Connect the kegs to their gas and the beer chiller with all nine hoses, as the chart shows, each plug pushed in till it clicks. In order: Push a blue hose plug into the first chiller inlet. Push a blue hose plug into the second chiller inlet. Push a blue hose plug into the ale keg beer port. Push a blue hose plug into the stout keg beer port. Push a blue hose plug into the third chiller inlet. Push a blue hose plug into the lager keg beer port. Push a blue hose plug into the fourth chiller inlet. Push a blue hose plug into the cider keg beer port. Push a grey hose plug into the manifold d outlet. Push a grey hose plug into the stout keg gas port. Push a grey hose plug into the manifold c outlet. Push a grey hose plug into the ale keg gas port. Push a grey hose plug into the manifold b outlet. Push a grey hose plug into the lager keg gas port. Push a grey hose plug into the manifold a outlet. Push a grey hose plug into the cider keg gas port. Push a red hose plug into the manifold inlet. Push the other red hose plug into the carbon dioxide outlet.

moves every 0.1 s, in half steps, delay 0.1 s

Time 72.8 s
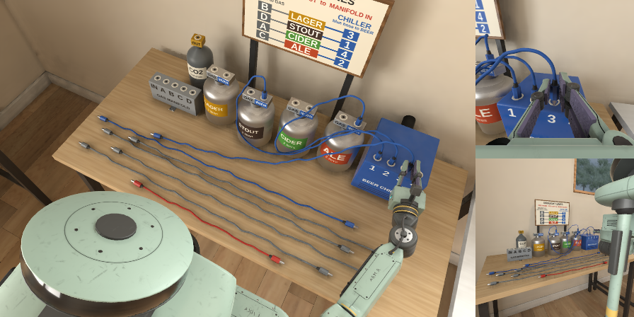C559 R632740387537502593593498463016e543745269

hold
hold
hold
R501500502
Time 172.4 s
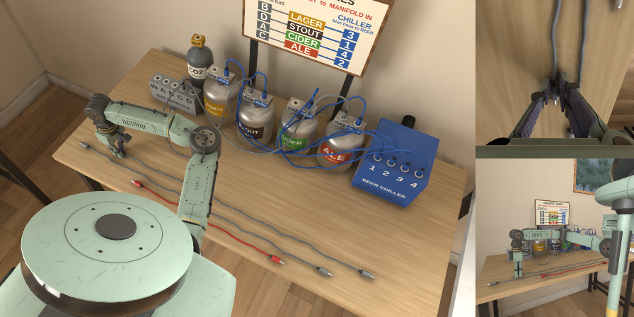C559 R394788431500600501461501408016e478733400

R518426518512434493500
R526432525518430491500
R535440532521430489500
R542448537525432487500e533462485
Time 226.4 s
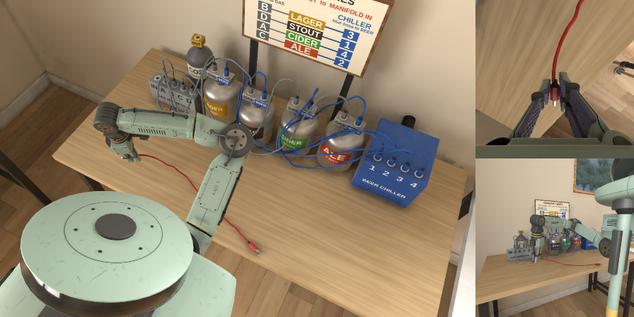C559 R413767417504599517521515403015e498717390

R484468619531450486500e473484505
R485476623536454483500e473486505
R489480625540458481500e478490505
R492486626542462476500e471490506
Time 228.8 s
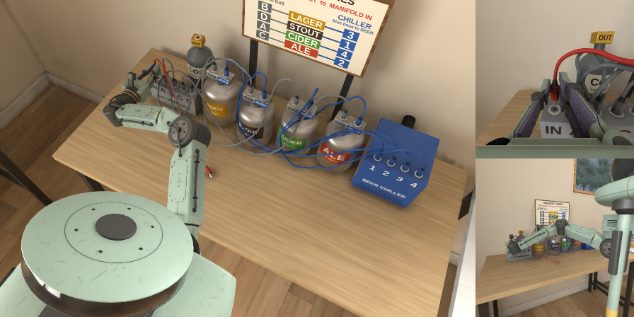C559 R423757500541505591591500459015e468720398

hold
R500508500505500497500
R499512498509500495500
R499514498507500496500
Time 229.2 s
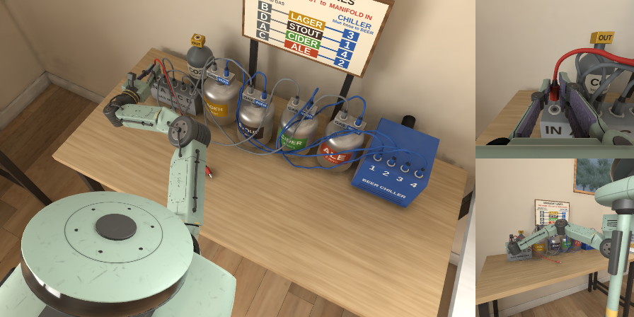C559 R423758500541503591591500459015e467721398

R499510498504500498500
R500514500
R500522500
R500528500496500502500
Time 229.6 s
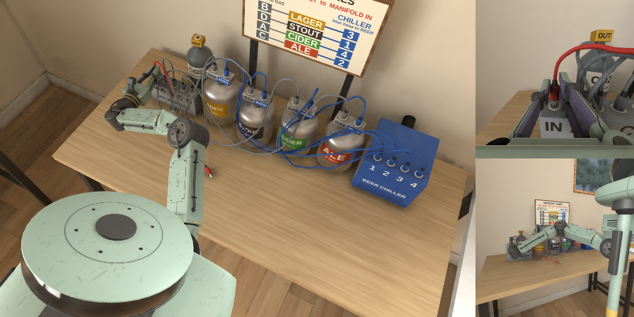C559 R423761500541499591591500459015e466724399

R500538500495500503500
R500538500492500502500
R498538501
R498540501490498503500
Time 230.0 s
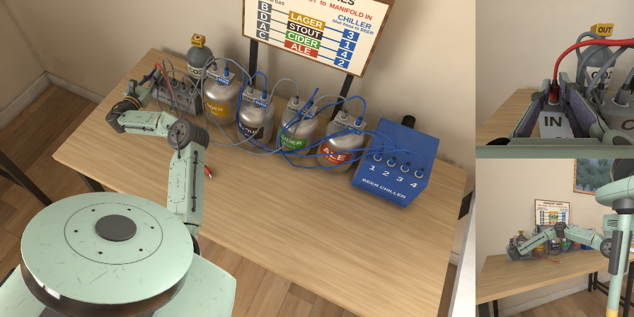C559 R423763500541499591591500459015e466726400

R498534501
hold
R500532500492500502500
R500526500494500501500
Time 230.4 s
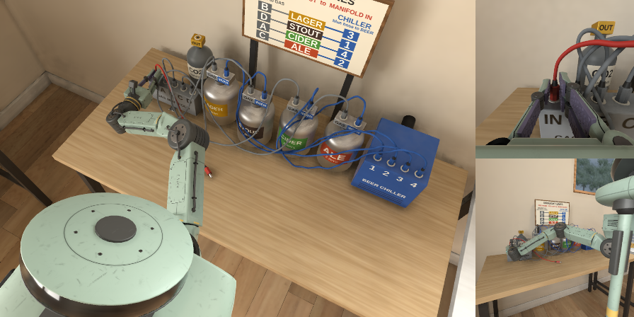C559 R423764500541500591591500459015e466726400

R498516501496500502500
R498510501498500501500
R500504500500500500500e497494499
R500502500e499492498
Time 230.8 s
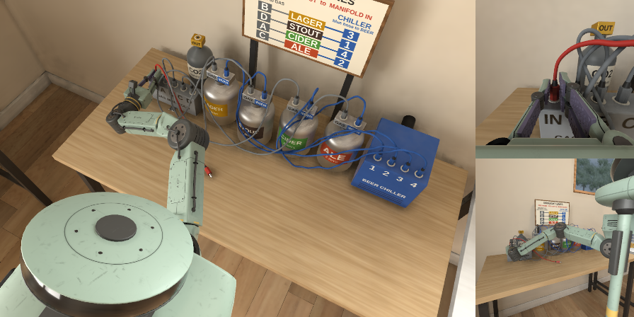C559 R423764500541499591591500459015e466726400

hold
hold
R500502500500500500513
hold
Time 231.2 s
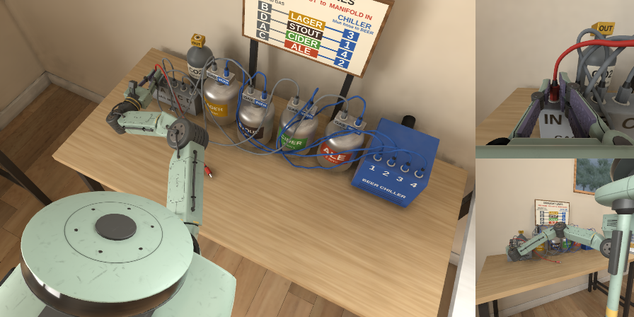C559 R423764500541499591591500459015e466725399

hold
hold
hold
hold
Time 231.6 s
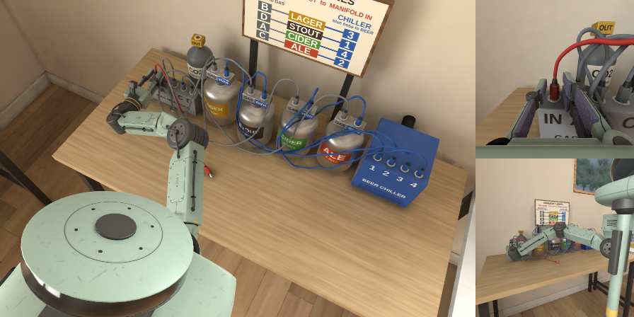C559 R423765500541499591591500459029e466725399

R498500496498500501500
R492496468496502505500
R485492433489504510500
R491490405480506522500e534456487
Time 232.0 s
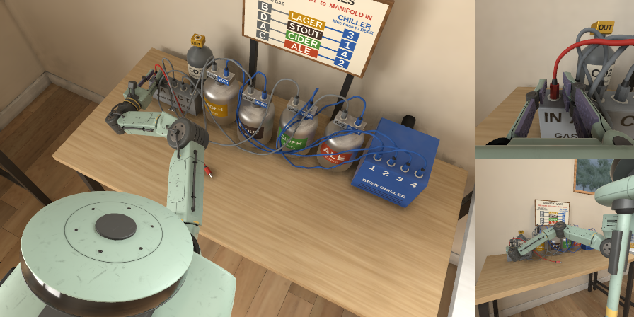C559 R422764498541501591591500459029e466724399

R506490395468510530500
R522490391460508535500
R532490393454504538500
R544492395452498534500e618482463
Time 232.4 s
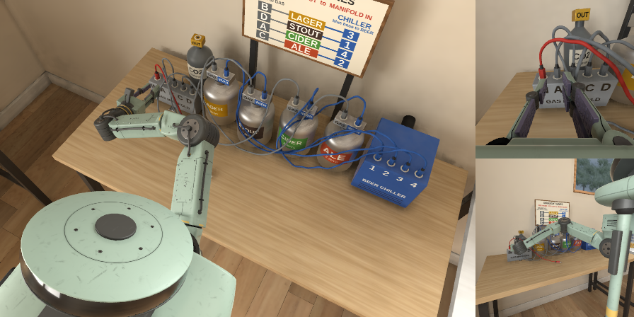C559 R423763477543527586588508454029e477715396

R553492398452490530500e629506457
R566492398454484524500
R572490401459480517500
R579492400462478509500
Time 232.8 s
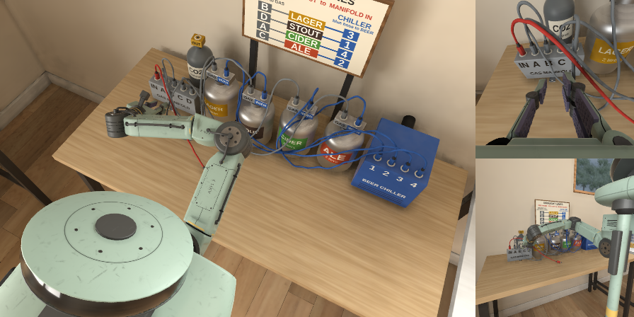C559 R435760453526564572590512457029e509714383

R583492400462476502500
R583494404462474497500
R588498404463472494500
R590506405462472493500e580518406
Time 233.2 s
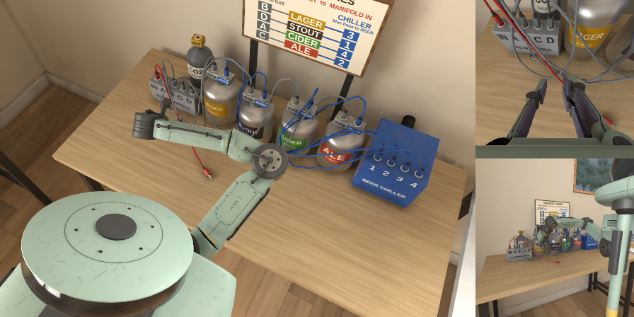C559 R449759436515579560595505470029e526716370

R588514409461472494500e567518408
R586524414454470495500e554512413
R579534422451470497500e542522430
R564546437450470499500e530534457
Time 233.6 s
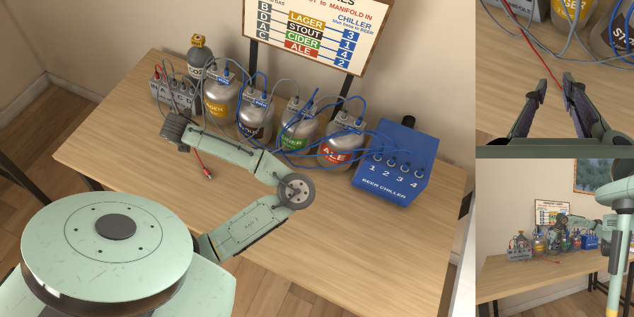C559 R467761417508592539599496490029e541719351

R547556453450470504500e518544484
R528556472458474506500e506538503
R515548485467480506500
R505528493481488503500
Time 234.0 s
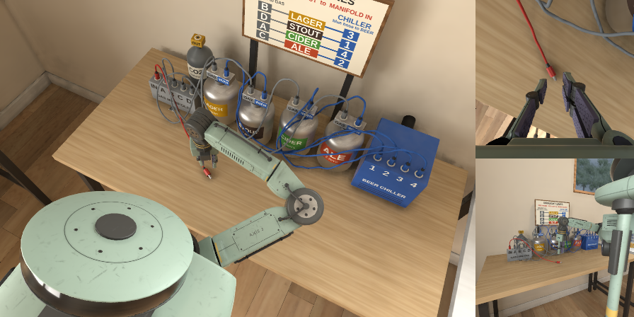C559 R478772407501600508599498512029e545727345

hold
hold
R501500502
R499502503500498500500
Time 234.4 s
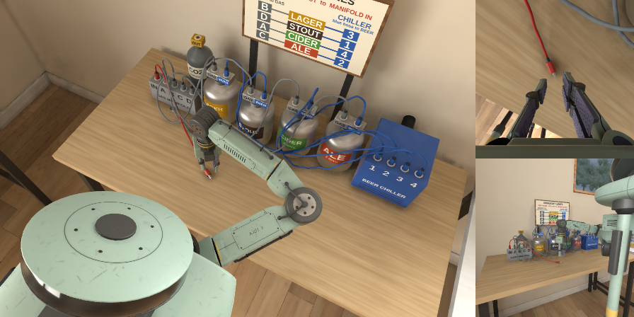C559 R478775406500600499598500518029e545730347

R492508511500488500500
R486514521502476499500
R483522523502468499500
R483526520502464499500
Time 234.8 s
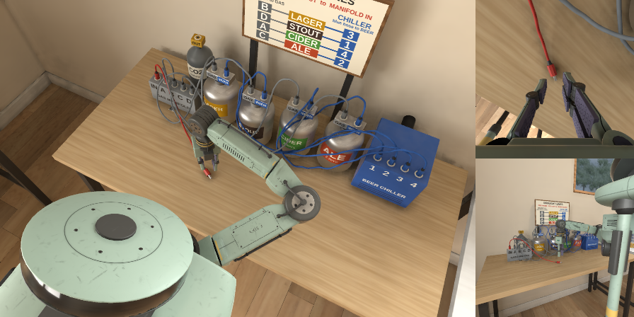C559 R476777409500600500596500529029e544732351

R488530515500464500500
R491534514500466500500e494518514
R494542510500476500500e497518508
R495544507502488499500e500522504
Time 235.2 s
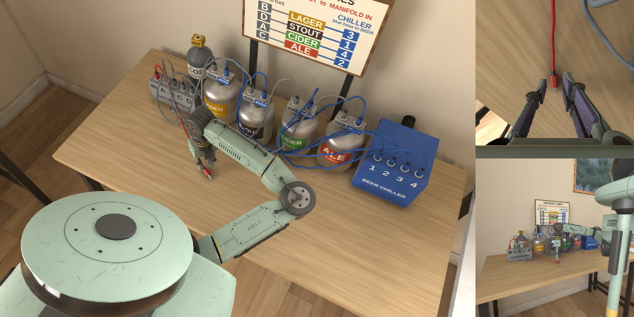C559 R474783412500600500587500549029e542736354

R496540502e504520498
R498530501
R500514500500500500500
R500504500
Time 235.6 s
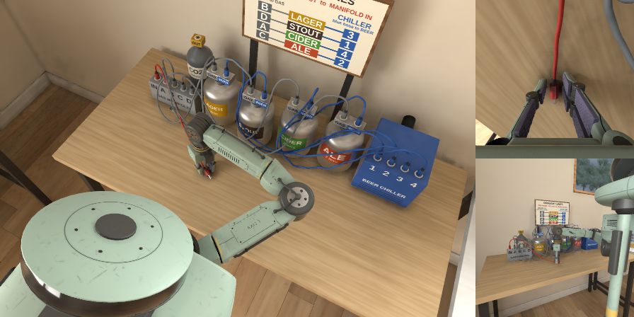C559 R473791412501600500584499554029e542739355

hold
R500500500501500502472
hold
R500500500500500500500
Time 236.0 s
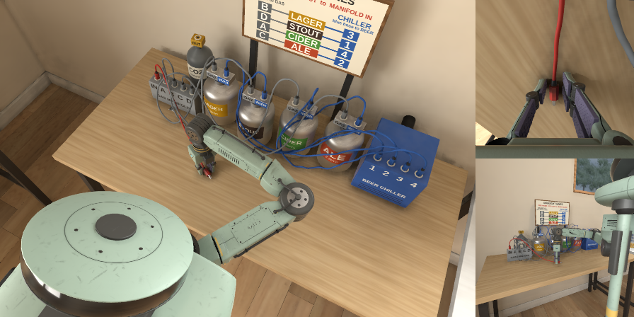C559 R473792412500600500584500554026e543740354

hold
hold
hold
hold
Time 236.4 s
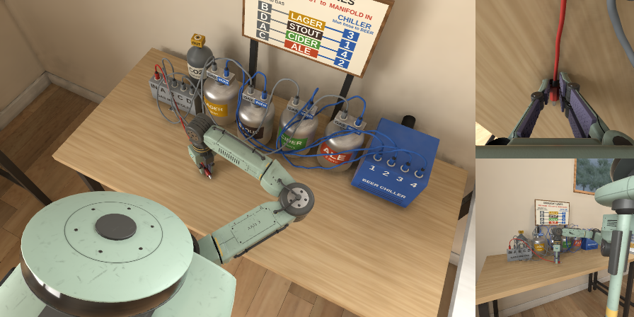C559 R473792412500600500584500554016e542740355

hold
R497464504512500498500
R491426509527498495500
R482396516537498494500e501446488
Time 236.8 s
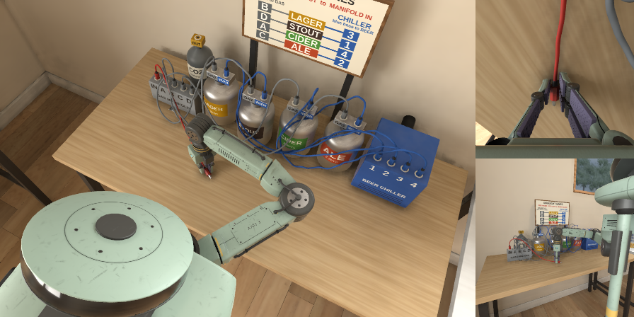C559 R473789413500600503584498554015e543739354

R470384529543498496500e494440497
R461384541545500499500e487440505
R452384550546500501500
R447390559547500503500
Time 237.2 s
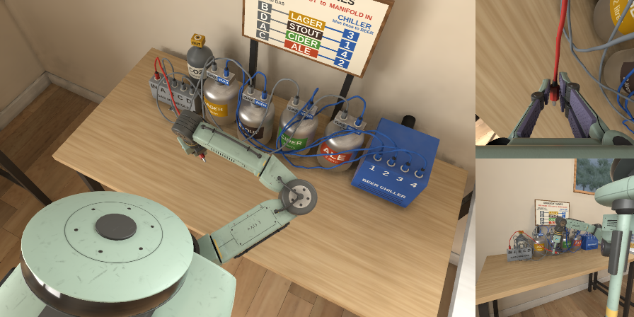C559 R468767418503595532584480551015e542727353

R445394567547500503500
R442398575546500505500
R443404580544502506500e464464535
R444410588543504509500e462468536
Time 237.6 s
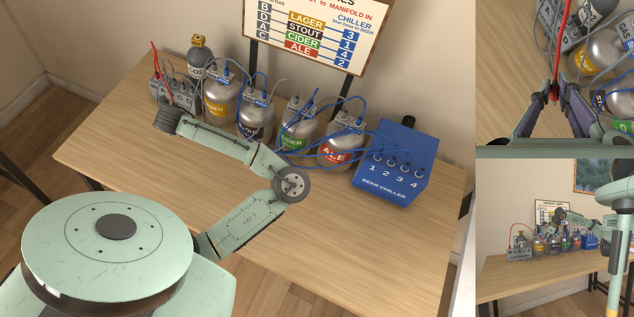C559 R456744431502580560584467542015e536719359

R446414594543506509500e458472540
R453422599541508510500
R457424608541512510500
R465430613539514509500
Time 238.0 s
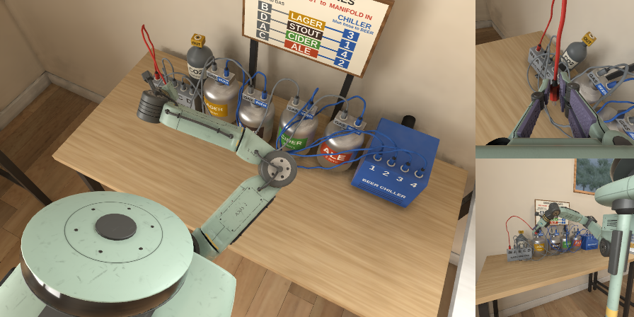C559 R445726450500560580588462528015e526712368

R472436619539518509500e437508560
R484448624538524507500e432526568
R498462630534530509500e424528567
R519480626530536509500e425518555
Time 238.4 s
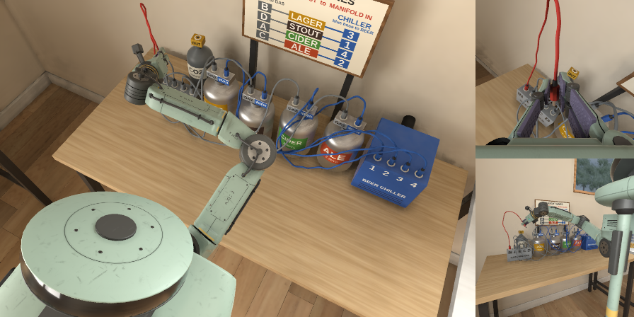C559 R439712477510535593593463503015e509714383

R537498623528542510500
R558522610524544512500
R573540600524546515500
R580546580526544516500
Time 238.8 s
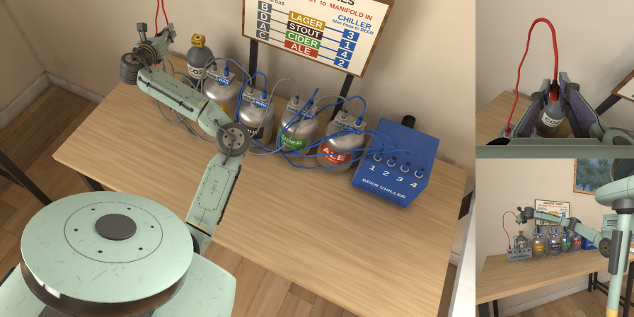C559 R447712501536521591592474470015e494719393

R579542565529538516500
R565532551532528513500
R546522541530518509500
R524514524519510506500
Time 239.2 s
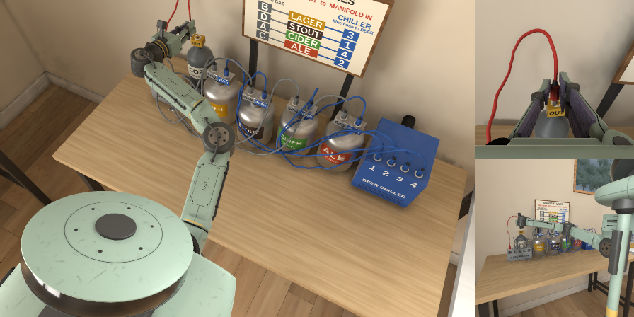C559 R460718513554510584584490447015e488726396

hold
R503504501502500499500
R502502499
hold
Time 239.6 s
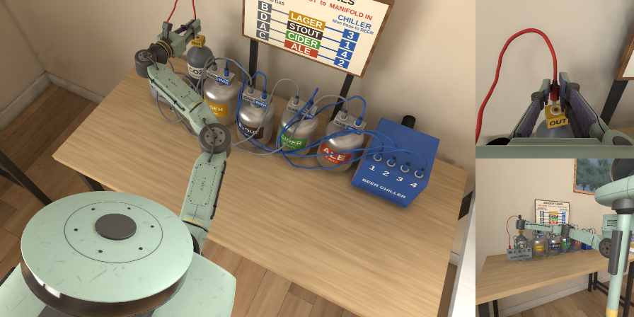C559 R463720516557504582582497443015e486729397

hold
R504508498503500501500
R506514495506500499500
R507516496
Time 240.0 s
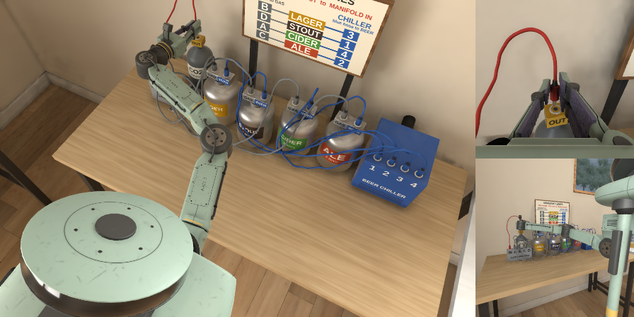C559 R464721516557503582582498443015e487729397

R502512499
R500514500
R500520500499502503500
R500528500e498506501
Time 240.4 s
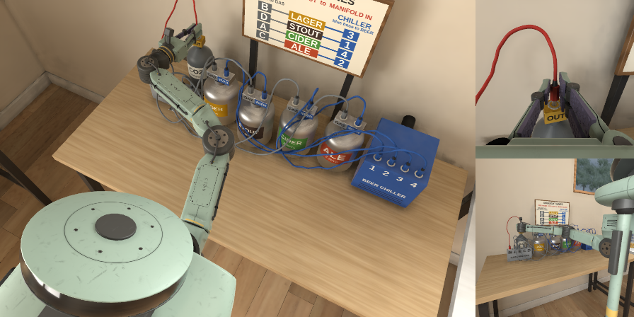C559 R464724516557501582582499443015e488732397

R500536500495500503500
R500538500493500504500
R500538500491500505500
R501540502
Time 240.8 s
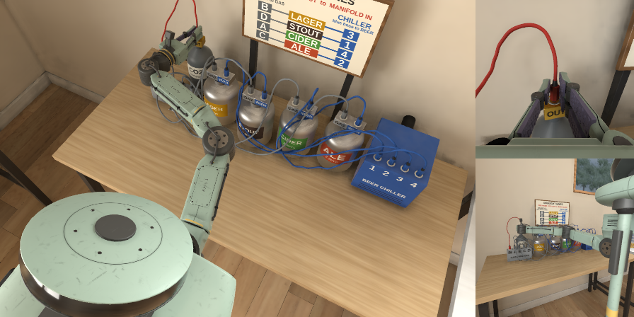C559 R464726515557500582582500443016e488732397

R501540502491500505500
hold
R501534502
R501526502494502501500
R501516502496502500500
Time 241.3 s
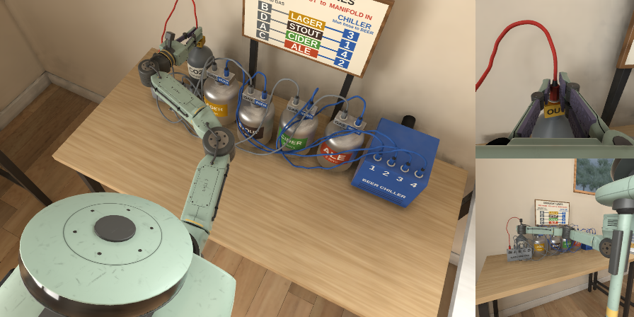C559 R464727515557501582582500443015e489733397

R501510502
R501504502498500501500
R501502502500500500500
hold
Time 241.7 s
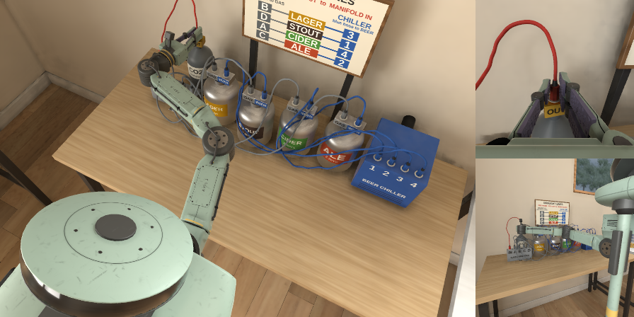C559 R464727515557501582582499443015e488733397

hold
R501502502500500500513
hold
hold
hold
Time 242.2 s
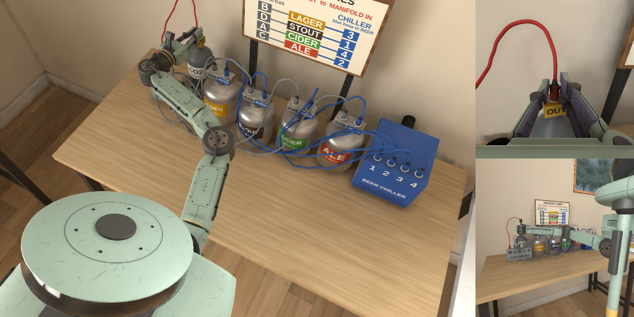C559 R464727516557501582582499443026e488733397

hold
hold
R488498481
R465496451
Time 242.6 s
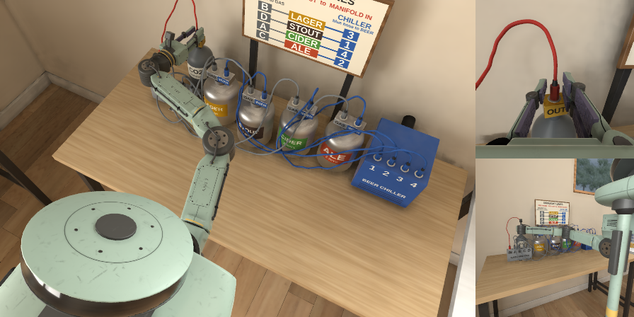C559 R464727515557501582582499443029e488733397

R442488420
R428478398e510474493
R425464392e500470496
R428452398e487466498
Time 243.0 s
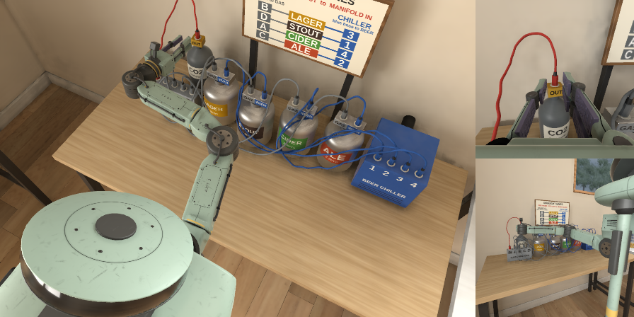C559 R450723495556501583583499444029e491729396

R438446413
R455444436
R472456460
R488478481
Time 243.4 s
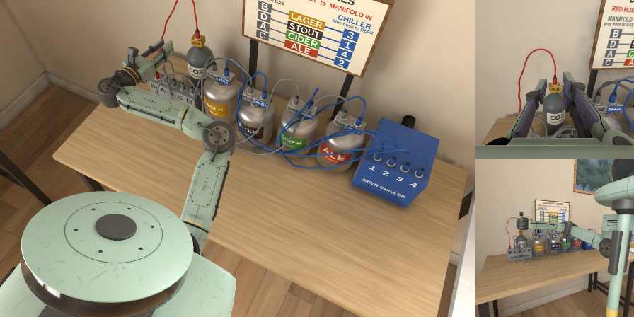C559 R441713482556501583583499444029e489723395

hold
hold
hold
hold
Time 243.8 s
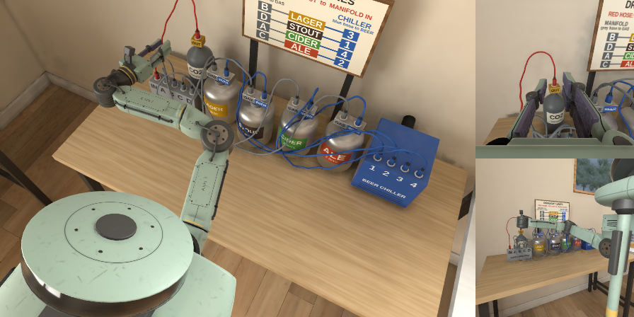C559 R440712481557501582582499443029e488722395

hold
hold
hold
hold
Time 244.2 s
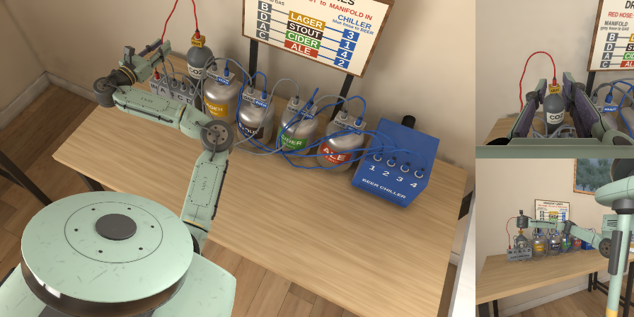C559 R440712481557501582582499443029e488722395

done
